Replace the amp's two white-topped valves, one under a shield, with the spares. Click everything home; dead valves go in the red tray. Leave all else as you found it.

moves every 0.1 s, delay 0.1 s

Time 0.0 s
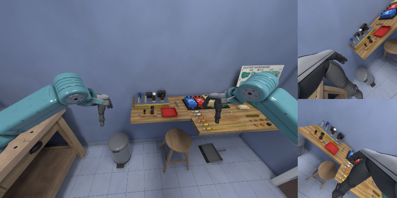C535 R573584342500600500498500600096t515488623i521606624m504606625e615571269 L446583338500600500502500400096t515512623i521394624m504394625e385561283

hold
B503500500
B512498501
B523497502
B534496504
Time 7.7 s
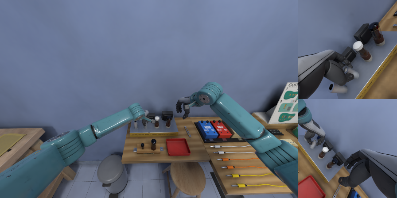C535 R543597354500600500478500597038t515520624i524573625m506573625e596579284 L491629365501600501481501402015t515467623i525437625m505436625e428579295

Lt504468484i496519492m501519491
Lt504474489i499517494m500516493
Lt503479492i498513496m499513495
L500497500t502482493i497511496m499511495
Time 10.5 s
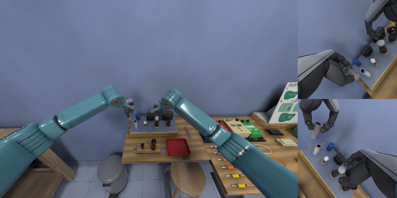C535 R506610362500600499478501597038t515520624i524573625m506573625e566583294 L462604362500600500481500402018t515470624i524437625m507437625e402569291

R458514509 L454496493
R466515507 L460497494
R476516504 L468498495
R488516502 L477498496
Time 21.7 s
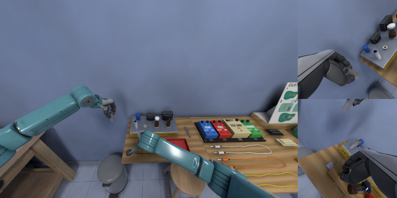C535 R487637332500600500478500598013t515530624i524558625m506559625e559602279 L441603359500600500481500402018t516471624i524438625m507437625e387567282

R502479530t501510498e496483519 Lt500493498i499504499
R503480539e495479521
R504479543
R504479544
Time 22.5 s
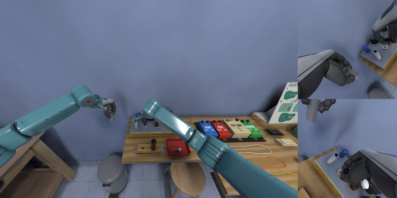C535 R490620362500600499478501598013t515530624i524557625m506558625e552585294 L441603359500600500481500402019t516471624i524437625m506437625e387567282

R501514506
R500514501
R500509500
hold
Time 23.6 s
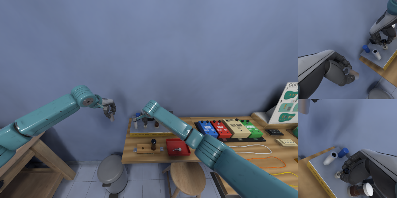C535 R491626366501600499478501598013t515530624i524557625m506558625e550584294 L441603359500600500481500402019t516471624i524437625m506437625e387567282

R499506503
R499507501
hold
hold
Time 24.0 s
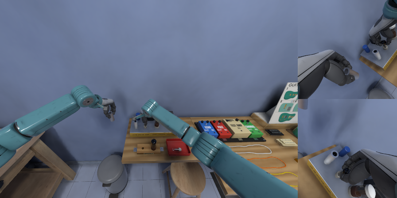C535 R490628367503600496478505597013t515530624i524557625m506558625e548583294 L441603359500600500481500402019t515471625i524438625m507437625e387567282

hold
Ri499496499 Lt500492498
Lm500504499
hold
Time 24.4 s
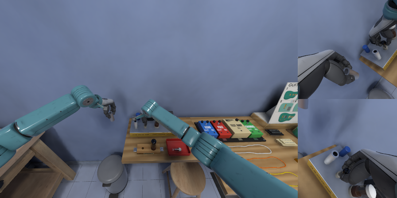C535 R490628367503600496478505597013t515530624i524557625m506558625e547583294 L441603359500600500481500402019t515471625i524438625m507436625e387567282

Lt501491498
Lm500505498
Rt501513496i498494498m500494497
Rt502521493i498491497m499490496 Li499505499
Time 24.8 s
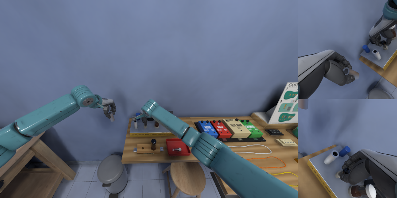C535 R490628367503600496478505597013t515530624i524557625m506558625e547583294 L441603359500600500481500402019t515470625i524437625m507436626e387567282

R501503499t503524491i497489496m499489495 Lt501491497
R501507499t503525491i497488495m499488494
R502511499499500499500m500487494 Lt501490497i499505498
R502514498i498487495
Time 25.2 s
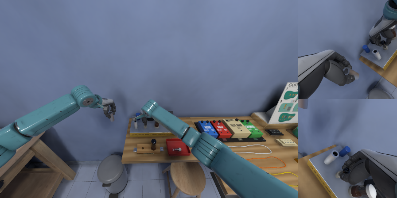C535 R490628367503600496478504597011t516531624i524558626m506558625e547584294 L441603359500600500481500402018t515470624i524437626m507436626e387567282

R502515498
R502513498499500500500
R502512498
R501509498
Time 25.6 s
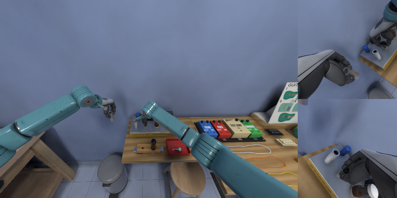C535 R490630367503600496478504597011t516531624i525557625m507558625e547584294 L441602359500600500481500402018t515470624i524438625m507436626e387567282

R501505499
R500502499
R500499499
R499499499
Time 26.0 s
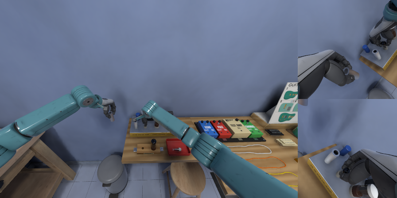C535 R491630367503600495478505597012t516531624i525557625m507558626e547584294 L441603359500600500481500402018t515470624i524438625m507436626e387567282

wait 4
R500500499t501512496i498494498m499493497
R500501499t501500500i500499500m500499500
Rt500499500i500501500m500501500
R500499499t500499500i500502500m500502500
R500494500t500498500m500502500
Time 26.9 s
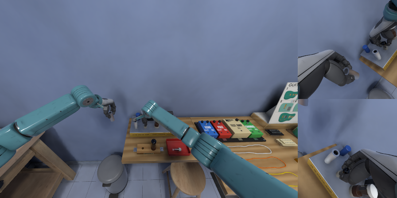C535 R491629366503600495478505597015t516529624i525559626m507560626e547584294 L441603359500600500481500402018t515470624i524438625m507436626e387567282

R500486500t500497500i500502500m500502500
R500478500t499493500i500510499m500510499
R502474500t499488500i499515499m499514499e506490507
R513473501501500500500t499487500i499516500m499515499
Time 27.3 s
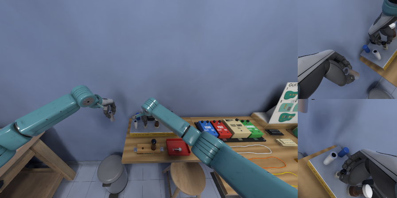C535 R490623366503600495478506597027t516524624i525565625m507567626e549581296 L441603359500600500481500402018t515470624i524438625m507436626e387567282

R525475502502500501500t500492500
R535476502502500502500t500497500
R538479501502500502500
R533486501502500501500
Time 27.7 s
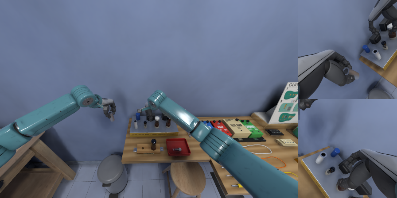C535 R502612367501600498478502597049t515514624i524578626m507578625e561581296 L441602359500600500481500402018t515470624i524438625m507436626e387567282

R524495501501500501500
R513504501
R505510501
R500508500
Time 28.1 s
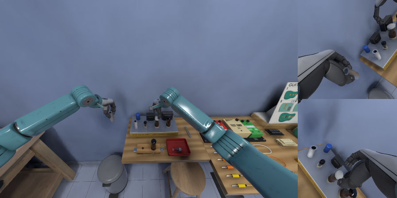C535 R510610367500600500477500597049t515514624i524578626m507579625e567582295 L441602359500600500481500402018t515470624i524438625m507436626e387567282

hold
R500501500
R500501500
hold
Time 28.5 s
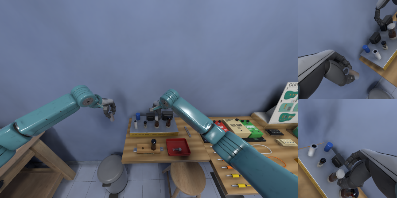C535 R510612367500600500477500597049t515514624i524578626m507579625e567583294 L441602359500600500481500402018t515470624i524438625m507436626e387567282

hold
R500506500t500506500i500495500m500496500
R500513500
R500519500t500506500i500495500m500496500
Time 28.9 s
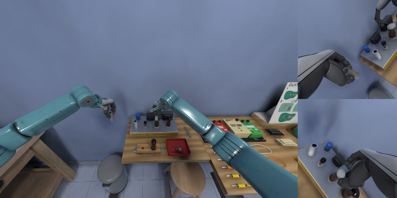C535 R510615367500600500477501597042t515519624i524575626m507576625e567584294 L441602359500600500481500402018t515470624i524438625m507436626e387567282

R500520501t500504500i500494500m500496500
R499518500t500504500i500494500m500496500
R499513500t500504500i500494500m500496500
R500507500t500504500i500494500m500496500
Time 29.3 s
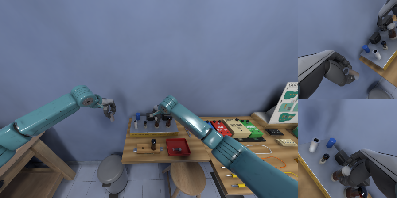C535 R510622367500600499477501597032t516523624i524569626m506572625e566586292 L441602359500600500481500402018t515470624i524438625m507436626e387567282

Rt500504500i500494500m500496500
Rt499504500i500494500m500496501
Rt499500500i499500500m500496501
Ri499500499m500495500
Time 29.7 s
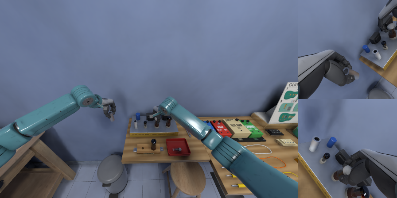C535 R510623367500600500477500597025t515526625i525564626m506567626e566587292 L441602359500600500481500402018t515470624i524438625m507436626e387567282

Rt500502499i499496499m500499499
Rt501515497i499490498m500494498 Lm500506498
Rt502524493i498486496m499490496
Rt502525492i498486495m499489495
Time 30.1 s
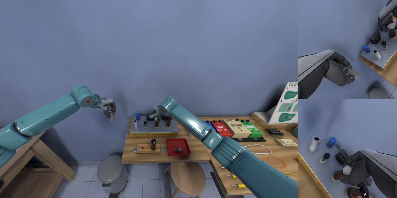C535 R510623367500600500477500597022t515527624i524563626m506565625e566587292 L441602359500600500481500402018t515470624i524438625m507437626e387567282

R500499499t502525492i498485495m499489495
R500493500
R500487500t503527491i497485495m500488495
R500481500t503530489i496484494m500486494
R501477499501500501500t504532487i496482493m500485493
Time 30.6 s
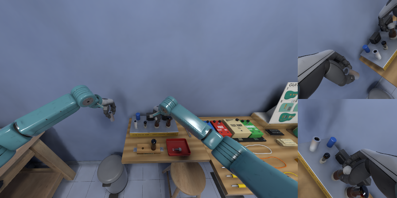C535 R510620367500600500477500597021t515528624i525562626m506565625e566585292 L441602359500600500481500402018t515470624i524438625m507437626e387567281

R506486494499501503500e512497499
R511493488499502507500
R517501480498503512500
R522507473497503516500
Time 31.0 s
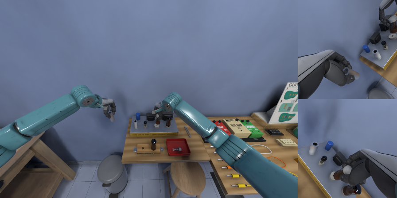C535 R513615363492600499479499598020t515528624i526562626m506565625e574588289 L441603359500600500481500402018t515470624i524438625m507437626e387567282

R525510471497504518500
R526511471498504519500
R526511474497504519500
R525512477497504518500
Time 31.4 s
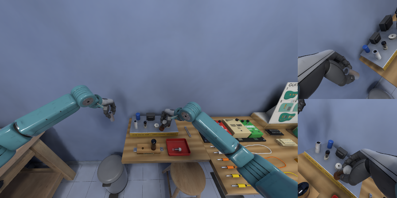C535 R521618353469595498485498599020t515528624i526562626m506565625e586595277 L441603359500600500481500402018t515470624i524438625m507437626e387567282

R525512482497504518500
R525512485497504518500
R525512488497504518500
R524512491498504518500
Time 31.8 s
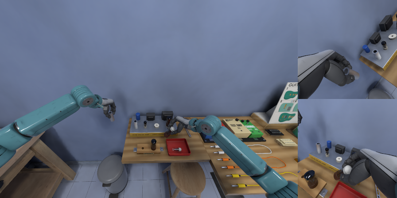C535 R531622344445583496491498600020t515528624i526562626m506565625e598599261 L441602359500600500481500402018t515470624i524438625m507437626e387567282

R521512493498503516500
R517512494498503513500
R512514495499502509500
R507515497499501505500
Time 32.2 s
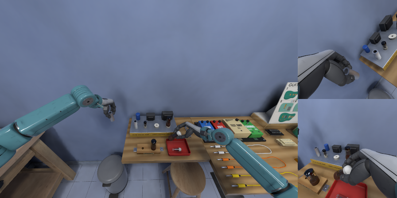C535 R540627341427568498496500600020t515528624i526562626m506565625e603599251 L441602359500600500481500402018t515470624i524438625m507437626e387567282

R503510499499501502500
hold
hold
hold
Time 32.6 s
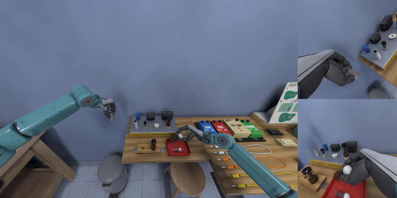C535 R541631340423564498498500600020t515528624i526562626m506565625e603600248 L441602359500600500481500402018t515470624i524438625m507437626e387567282

hold
R499507500t505527490i495484495m500487495
R500515500t504524491i496485495m500488495
R500518499t504522493i496486496m500490496
R500516499t503521493i497487495
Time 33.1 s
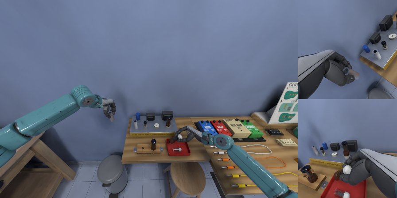C535 R541634340424564498498500600021t516528624i525563626m507565625e602601248 L441602359500600500481500402018t515470624i524438625m507437626e387567282

R500510500t503520494i497487496m499491497
Rt502519495i497488496
Rt502518495m500492497
hold
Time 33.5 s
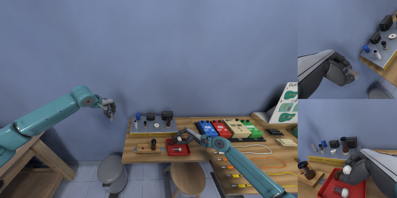C535 R541638340423564498498500600021t516527624i525563626m506565625e601602248 L441602359500600500481500402018t515470624i524438625m507437626e387567282

Rt501514497i498491498m500494498
R500501500t500505499i500497499m500498499
Rt500499500i500501500m500501500
hold
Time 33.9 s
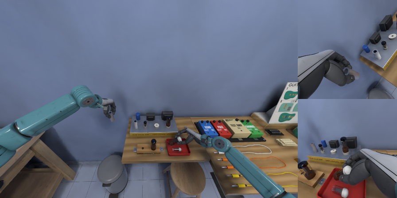C535 R541638340424564498498500600023t516526625i525563626m506565625e601602248 L441602359500600500481500402018t515470624i524438625m507437626e387567282

R500499500t500499500i500502500m500502500
R502492500t500498500i500502500m500502500
R504485500t500495500i500507500m500506500
R505480500t500491499i499512499m500510499
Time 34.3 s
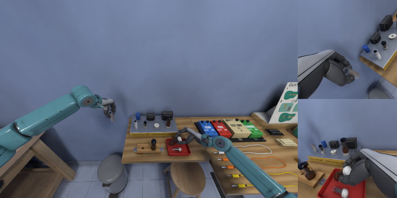C535 R542635340424564498498501600030t516523625i524567626m506569626e602601248 L441602359500600500481500402018t515470624i524438625m507437626e387567282

R503478500501499499500t500491499i499512499m500510499
R493481498501498494500t500494500
R482486496501497488500m500503500
R474489495502497484500
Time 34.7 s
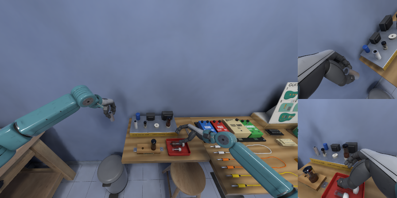C535 R541628339428569497496500600049t515515624i524579625m506578625e604599249 L441602359500600500481500402018t515470624i524438625m507437626e387567282

R470490495502496483500
R469490495503496483500
R469491495503496482500
R468491494502496482500 Lt502490498i499504499m500506497
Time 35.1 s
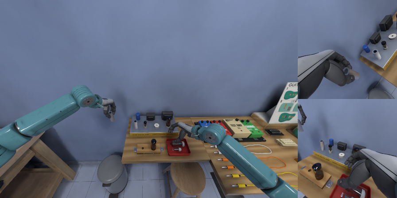C535 R527624337451587497490498599050t516514625i523579625m506579625e598600258 L441602359500600500481500402018t515470624i524438625m507437626e387567282

R468491494502496482500
R469491494503496482500
R469491494503496482500
R469491494502496482500
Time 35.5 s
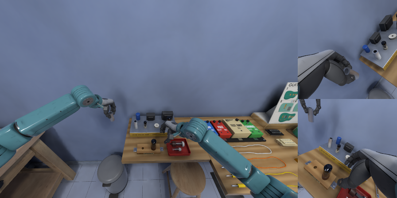C535 R515621334476597498484498599050t516514625i523579625m506579625e586601270 L441602359500600500481500402018t516471624i524437625m507437625e387567282

R470493494502496483500
R473496495502496485500 Lt499490497
R478500495501497488500
R488508497500498493500
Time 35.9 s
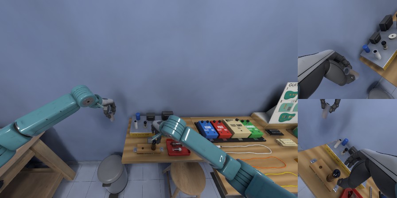C535 R505619333496600500479499598050t516514625i523579625m506579625e575599278 L441602359500600500481500402018t516471624i524437625m507437625e387567282

R496513499e499500500
R500510500
hold
hold
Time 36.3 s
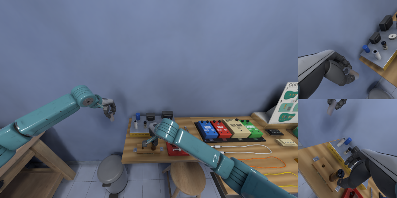C535 R503623332500600499477501597050t516514625i523579625m506579625e572599280 L441603359500600500481500402018t515471624i524437625m507437625e387567282

hold
hold
R500507500t500504500i500497500m501498501
R500514500t500506500i500495500m501496501
R500519500t500506500m500495500
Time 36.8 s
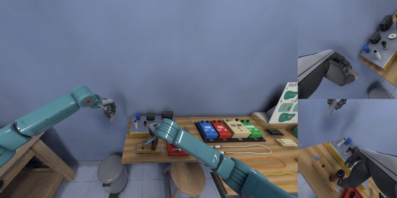C535 R503624332500600499477500597049t516515625i523579625m506579625e572599279 L441603359500600500481500402018t515471624i524437625m507437625e387567282

R500521500t499505500i500495500m500494500
R500518500t499505500i500495500m500494500
R500512500t500505500i500495500m500495500
R500506500t500505500i500495500m500494500
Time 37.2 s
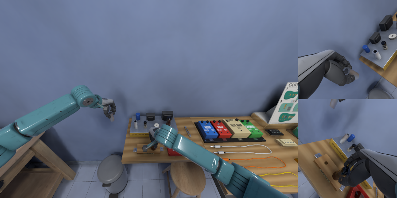C535 R503632332500600499477501597035t515522625i523572625m507572626e573602276 L441603359500600500481500402018t515471624i524437625m507437625e387567282

Rt500505500i500495500m500494500
Rt500505500i500495500m500494500
R500500500t500501500i500495500m500499500
Rt500503499i500499500m500498499
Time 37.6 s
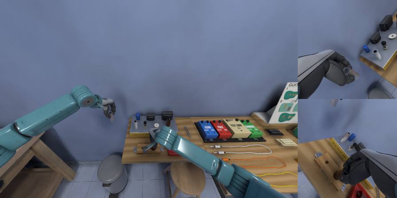C535 R503634332500600499477501597025t515526625i524566626m507566626e573602276 L441603359500600500481500402018t515471624i524437625m507437625e387567282

Rt500508498i500499499m500496498
Rt501512497i500497499m500495498
R500499500t501509498i500497499
R500493500
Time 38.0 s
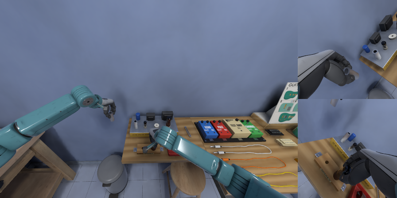C535 R503634332500600499477501597024t515527625i524566625m507566626e573602276 L441603359500600500481500402018t515471624i524437625m507437625e387567282

R500485501i499497499
R501480506t500509498
R502477514
R505477527
